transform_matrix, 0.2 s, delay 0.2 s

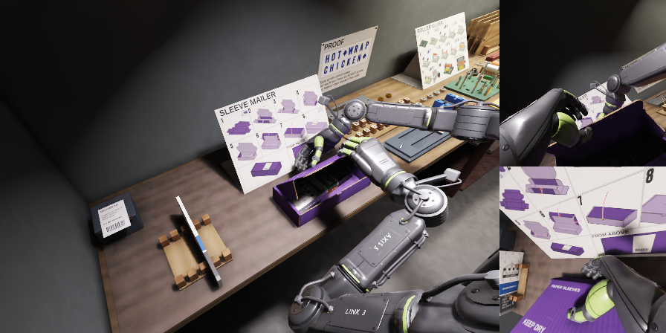R 570 -5 907, -37 82 -43, 76 0 -65, 75, tips 15 2 125, 21 92 126, 4 92 125, -13 93 122, -28 94 107. L 424 -34 1034, 73 -20 -66, -67 0 -74, 23, tips 16 -28 124, 22 -66 125, 4 -65 125, -12 -66 121, -27 -67 109. Base. Camera 116 441 1495, 64 -34 -69, -52 -85 -7
right matrix: 0.533 0.760 -0.372 0.570 0.572 0.001 0.821 -0.005 0.624 -0.650 -0.434 0.907; gripper: 0.075; thumb: 0.015 0.002 0.125; index: 0.021 0.092 0.126; middle: 0.004 0.092 0.125; ring: -0.013 0.093 0.122; little: -0.028 0.094 0.107
left matrix: -0.152 -0.668 0.729 0.424 -0.980 0.005 -0.199 -0.034 0.129 -0.744 -0.655 1.034; gripper: 0.023; thumb: 0.016 -0.028 0.124; index: 0.022 -0.066 0.125; middle: 0.004 -0.065 0.125; ring: -0.012 -0.066 0.121; little: -0.027 -0.067 0.109
base: 0.000 0.000 0.000

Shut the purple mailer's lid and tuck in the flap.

right matrix: 0.528 0.763 -0.373 0.569 0.576 0.002 0.818 -0.006 0.624 -0.647 -0.438 0.905; gripper: 0.074; thumb: 0.010 0.002 0.124; ring: -0.012 0.093 0.122; little: -0.028 0.094 0.108
left matrix: -0.164 -0.649 0.743 0.448 -0.979 0.012 -0.205 -0.040 0.124 -0.761 -0.637 1.016; ring: -0.012 -0.065 0.121; little: -0.027 -0.068 0.109
